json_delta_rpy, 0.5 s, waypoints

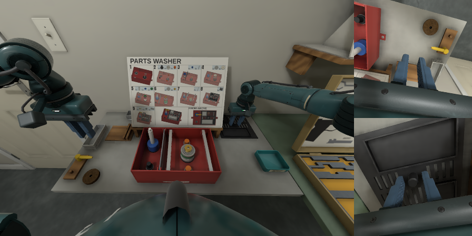R 576 -317 23, 0 0 -100, 1 100 0, 34. L 349 274 203, 0 0 -100, 1 100 0, 18. Base. Head 0 42. Camera 113 0 478, 74 0 -67, 0 -100 0

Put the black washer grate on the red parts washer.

{"right": {"position": {"x": -0.1, "y": -0.2, "z": -0.3}, "grip": 0.00}, "left": {"position": {"x": 0.0, "y": -0.1, "z": 0.0}}, "base": {"forward": -0.2, "left": 0.1, "turn_left": 0.0}}
